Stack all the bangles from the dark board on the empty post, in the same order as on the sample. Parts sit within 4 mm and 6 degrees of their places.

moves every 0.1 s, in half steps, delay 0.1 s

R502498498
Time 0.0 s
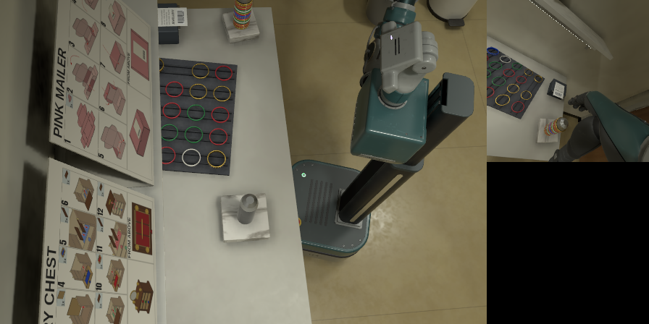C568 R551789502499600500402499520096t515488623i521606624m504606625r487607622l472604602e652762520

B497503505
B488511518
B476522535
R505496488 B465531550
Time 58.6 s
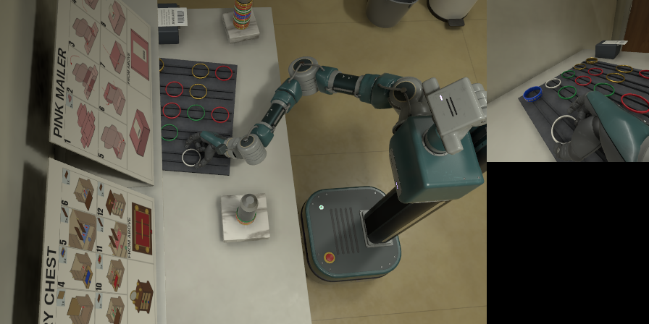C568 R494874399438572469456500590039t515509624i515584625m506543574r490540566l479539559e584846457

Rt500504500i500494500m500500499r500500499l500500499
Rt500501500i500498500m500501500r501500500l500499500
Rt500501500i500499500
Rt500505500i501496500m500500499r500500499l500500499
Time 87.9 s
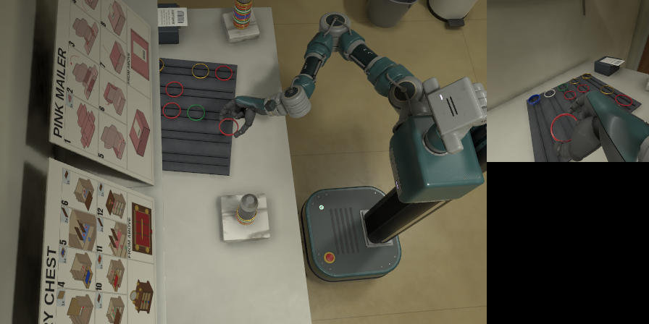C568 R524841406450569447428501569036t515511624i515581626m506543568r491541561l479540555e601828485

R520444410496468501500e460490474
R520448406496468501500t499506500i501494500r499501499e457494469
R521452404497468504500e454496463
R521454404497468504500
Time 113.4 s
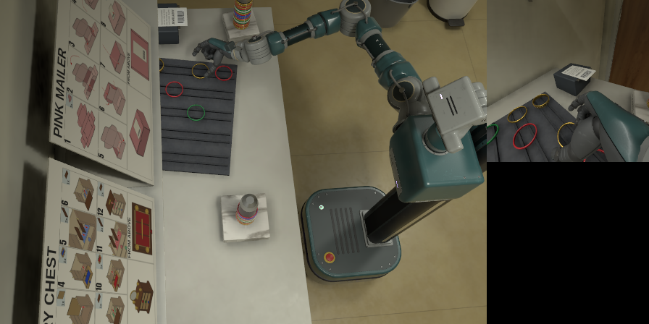C568 R499866478438572469455500590051t515501624i515592625m506543574r490540566l479539559e618820496

R504516499
R502504498
hold
hold
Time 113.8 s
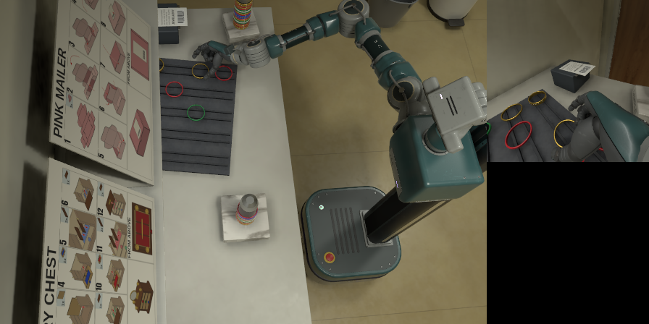C568 R499869479438572469456500590051t515501624i515592625m506543574r490540566l479539559e618821496

R504512499500502500500t500504500i501497500
R504526499t500509500i501492500
R504530499t500503500i500498500
R504522499t500506500i500494500m500500498r500500498l500500499
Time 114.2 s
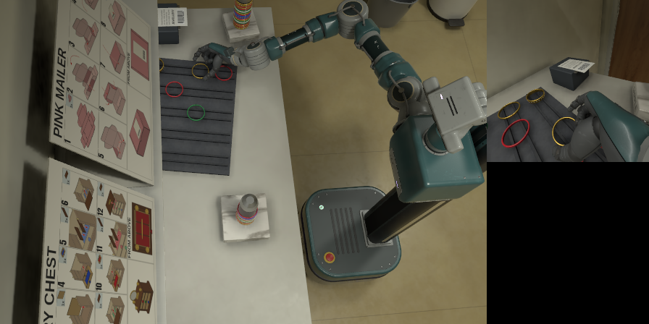C568 R499873479438572470456500590042t515507624i515587625m506543574r490540566l479539559e617823496

R503510496m500500501r500500501l500500501
R503502496t500505500i500495500m500500501r500500501l500500501
Rt500502500r500500501l500500501
Rt500505500i500495500m500500498r500500498l500500498
Rm500500497r500500497
Rt500505500i500495500m500500497r500500497l501500497
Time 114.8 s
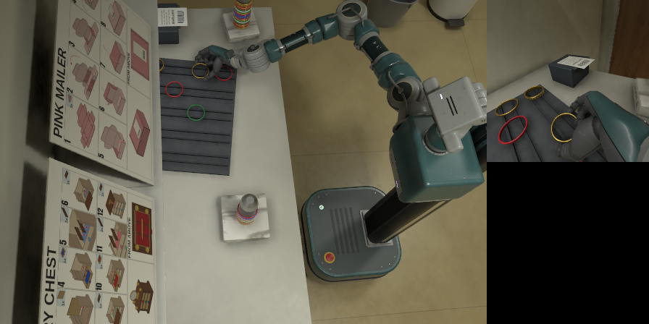C568 R499875478437572470456500590036t515511624i515582625m506543572r490540565l479539558e617823495

Rt500505500i500495500m500500497r500500497l501500497
Rm500500497r500500497
R502496498m500500497l500501498
R502484498r500501498
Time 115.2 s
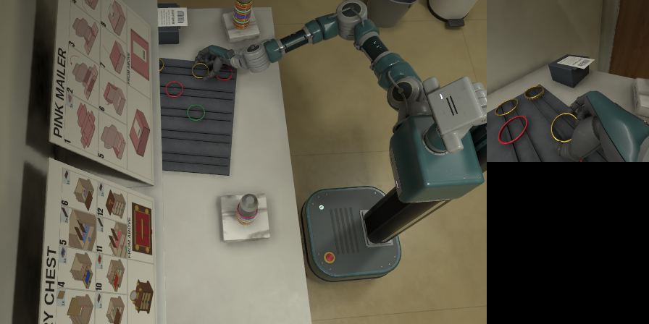C568 R499875478438572470456500590036t515511624i515582626m506543569r490540561l479539556e617823495

R503468494
R505448487500498500500
R507434473500494500500
R516428450500490500500
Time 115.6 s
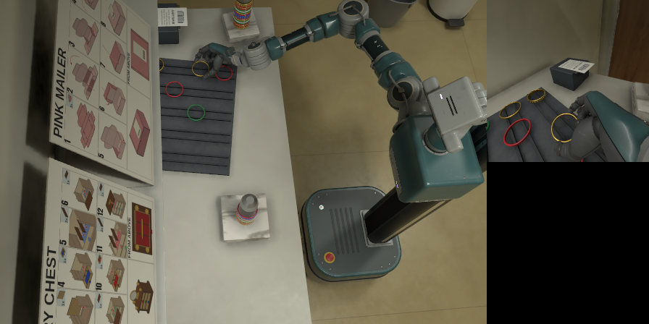C568 R500867477438572469455500590036t515511624i515582626m506543568r490541560l479540555e619820496

R523434425500488502500
R528446410498486502500
R529456404498482502500
R530460400498480502500e492490498
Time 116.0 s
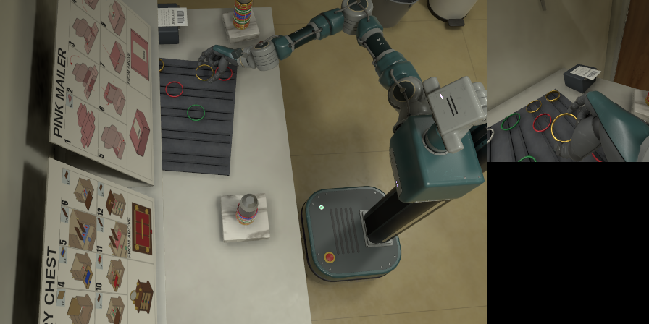C568 R505854461440571463447500585036t515511624i515582626m506543568r490541560l479540555e619818497

R530462398498480502500
R530460400498478502500
R530462400498476502500
R528460399498476502500
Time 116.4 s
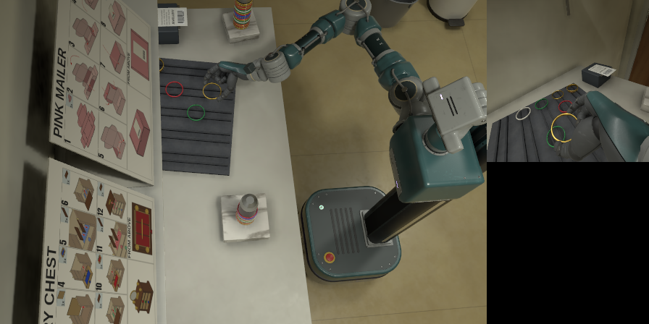C568 R512845436447570452433501574036t515511624i515582626m506543568r490541560l479540555e616818496

R528462399498476502500
R530462398498476502500
R530462398498476502500
R530460400498476502500e459504478
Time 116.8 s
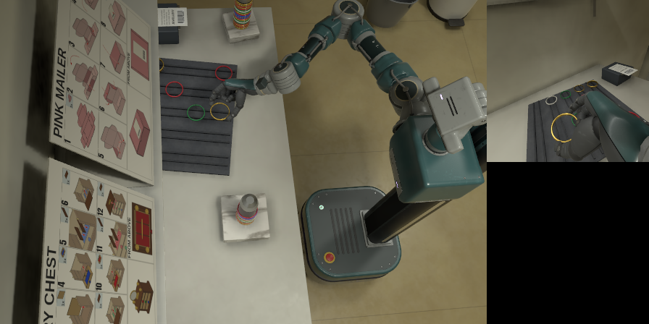C568 R518837415456569442421501562036t515511624i515582626m506543568r490541560l479540555e608821492

R528460399497476504500e456502475
R528462399498476502500e451502470
R530466398498476502500
R530466396498478502500
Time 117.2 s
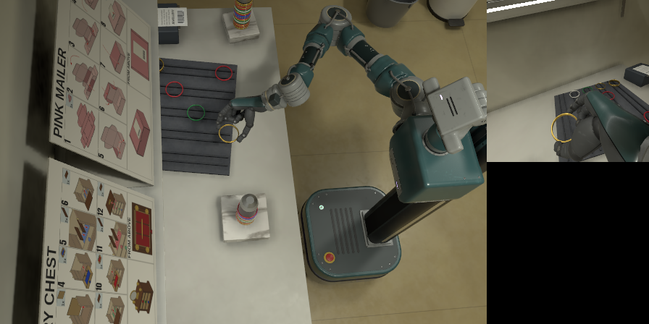C568 R524829393466567434412501547036t515511624i515582626m506543568r490541560l479540555e597821484

R530468396498478502500
R530472396498480502500
R530478396498482502500e443502438
R530484398498484502500e446500434
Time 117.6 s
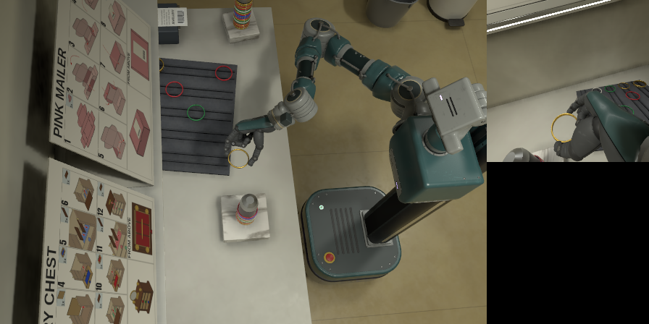C568 R530824374474566429406500535036t515511624i515582626m506543568r490541560l479540555e583823472

R529488406498488502500e451502436
R525498421498492502500e462506442
R520504437498494502500
R514512458500496500500
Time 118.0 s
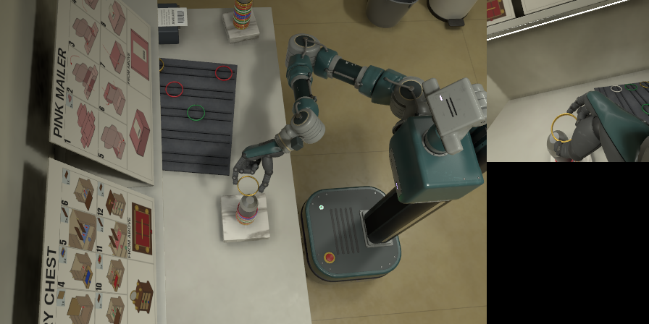C568 R535823355479565427404500527036t515511624i515582626m506543568r490541560l479540555e575824459

R509516475
hold
R503504496
hold
